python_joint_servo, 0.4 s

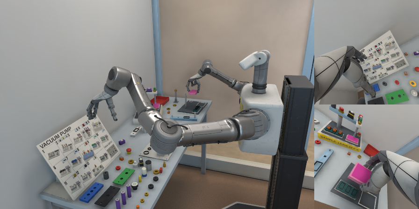R joints -2 71 30 112 70 -88 19, 488 -628 950, -3 3 -100, 99 -14 -3, 52, tips 13 17 134, 26 84 136, 7 85 135, -11 47 60. L joints 80 61 -45 93 69 -90 45, 743 300 1113, 0 0 -100, -100 0 0, 104, tips 9 10 133, 25 -112 135, 6 -113 135, -11 -113 131. Torso joints 597. Base. Camera 145 1240 1583, 31 -88 -36, -95 -31 -5
right.servo_j([-0.034, 1.247, 0.518, 1.954, 1.222, -1.538, 0.339])
right.gripper.move(0.052)
right.move_thumb(0.013, 0.017, 0.134)
right.move_index(0.026, 0.084, 0.136)
right.move_middle(0.007, 0.085, 0.135)
right.move_ring(-0.011, 0.047, 0.060)
left.servo_j([1.395, 1.069, -0.791, 1.621, 1.204, -1.563, 0.778])
left.gripper.move(0.104)
left.move_thumb(0.009, 0.010, 0.133)
left.move_index(0.025, -0.112, 0.135)
left.move_middle(0.006, -0.113, 0.135)
left.move_ring(-0.011, -0.113, 0.131)
torso.move(0.597)
base.move(0.000, 0.000, 0.000)

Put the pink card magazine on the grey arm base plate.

right.servo_j([-0.137, 1.165, 0.571, 1.792, 1.193, -1.444, 0.106])
right.gripper.move(0.037)
right.move_thumb(0.015, 0.056, 0.123)
right.move_index(0.024, 0.064, 0.132)
right.move_middle(0.007, 0.064, 0.129)
